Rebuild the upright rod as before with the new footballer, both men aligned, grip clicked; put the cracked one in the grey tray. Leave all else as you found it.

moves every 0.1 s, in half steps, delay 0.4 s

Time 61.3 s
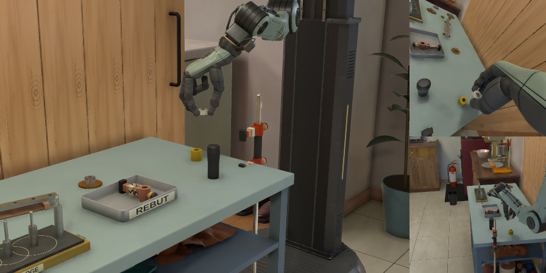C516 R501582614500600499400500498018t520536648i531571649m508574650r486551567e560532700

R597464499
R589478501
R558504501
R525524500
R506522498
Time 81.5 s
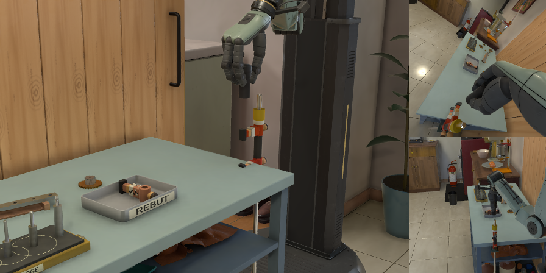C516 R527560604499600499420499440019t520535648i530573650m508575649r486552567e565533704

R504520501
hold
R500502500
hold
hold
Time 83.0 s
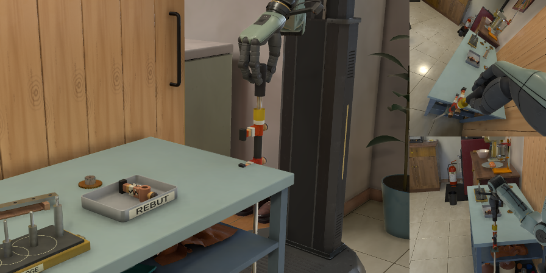C516 R537564614500600500420500440019t520535648i530573650m508575649r486552567e568535716

R501520502
R500518500
R500520500
R500528500
R500532500
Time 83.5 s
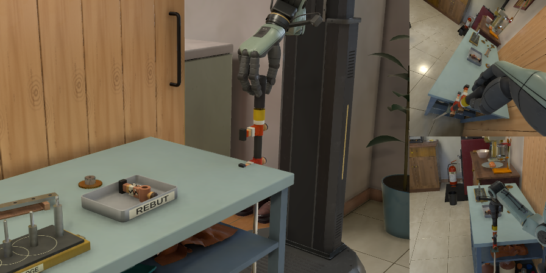C516 R537571614500600500420500440019t520535648i530572650m508575649r486552567e569535718

R501532502
hold
hold
hold
R499502504
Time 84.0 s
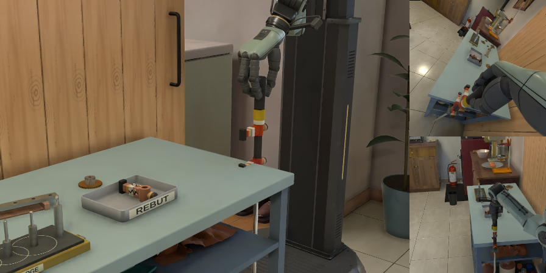C516 R537573614500600499420499440018t520535648i530571650m508574648r486552567e569535719

R499494502
R501494502
hold
Rt500520493i499490496m499490496
Rt500519494
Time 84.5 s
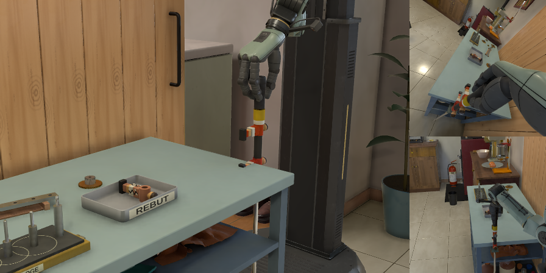C516 R537574614500600500420500439016t521537648i530570650m508574649r486552567e569536719

R499496502t501523492i498488495m499488495
R499488502t501526491i498487495m500486495
R501478502
R501472502
R500476500t501523492i497488496m499487495
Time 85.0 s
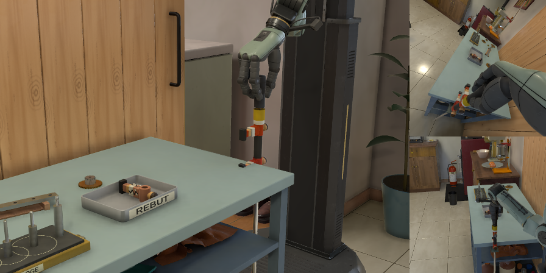C516 R537573614500600500420500440016t521537648i531570650m507574649r486552567e569536719

R500494500t500517495i498491497m499490496
R500510500
R500522500
R500524500
R501522502
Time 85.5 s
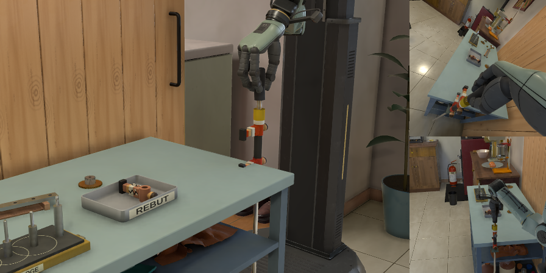C516 R536568614500600500420500440016t521537648i531570650m508574650r486552567e569535718

R501520502t500521493i498490496m500489495
R501518502t501523492i497488496m500487495
R501518502t501526490i497487495m500487494
R501518502
R499518502
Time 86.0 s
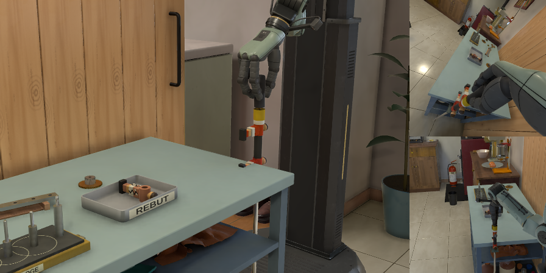C516 R537574614500600500420500440016t521537648i531570650m507574649r486552567e569535719

Rt501526491m499487495
hold
hold
R499522502
R498526501
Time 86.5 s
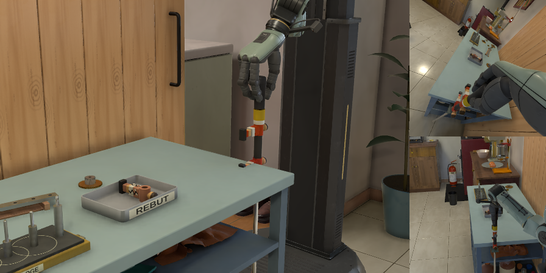C516 R537574613500600499420499440016t521536648i530569649m508573648r486552567e569535719

hold
Rm500489497
hold
hold
R499516502
R499508502
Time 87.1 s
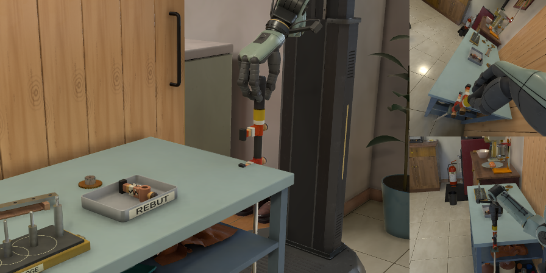C516 R537575613500600499420499440016t521536648i530569649m507573648r486552567e569535719

R501504502
R501500502
R501498502
hold
R498498501m499487495
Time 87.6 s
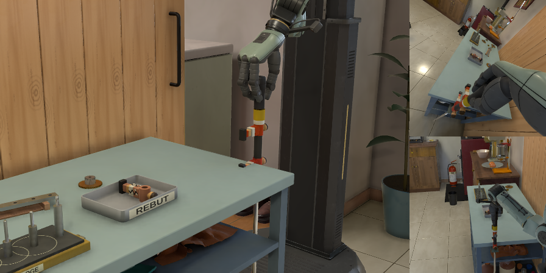C516 R537574613500600500420500440016t521536648i530569649m508573649r486552567e569536719

hold
Rt501524492i499489496m500489495
Rt501527491i498488496m500487495
Rt501520494i499491497m500490496
Rt500507498i499497499m499497499
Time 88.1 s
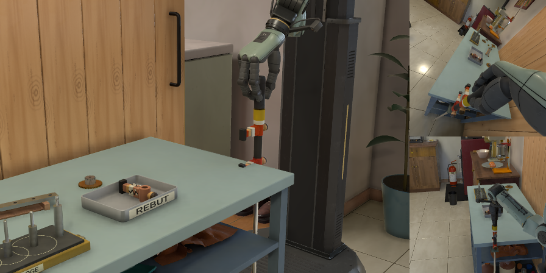C516 R537574613500600500420500440016t521537648i530569649m507573649r486552567e569536719

Rt500500499i499500500m499500500
Rt500499500i499501500m500501500
Ri500501500m500501500
Rt499500500i500501500m500501500
Rt499498500i500503500m500503500
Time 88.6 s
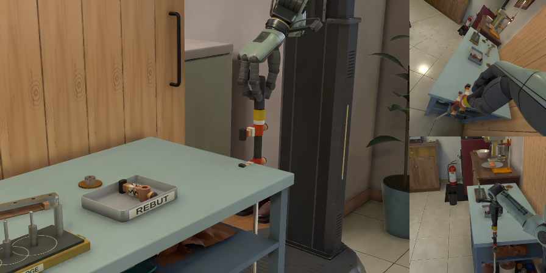C516 R536574613500600500420500440017t522536648i531570650m507574649r486552567e569535719

Rt499494500i500510500m500507500r500498503
Rt498492500i500512500m500508500r500497507
Rt499495500m501506500r500497508
Rt499499500r500498508
hold
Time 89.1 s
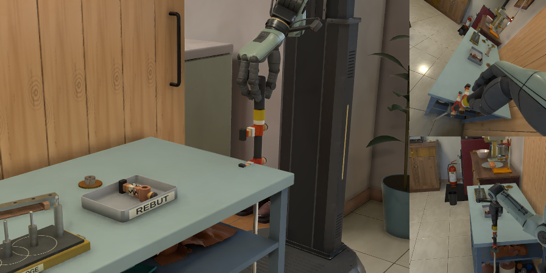C516 R536574613500600500420500440023t521533648i530573650m507577650r486552567e569535719

R501498502r500500504
R501482504t500501500i501500500
R502462506
R501444504
R501434502
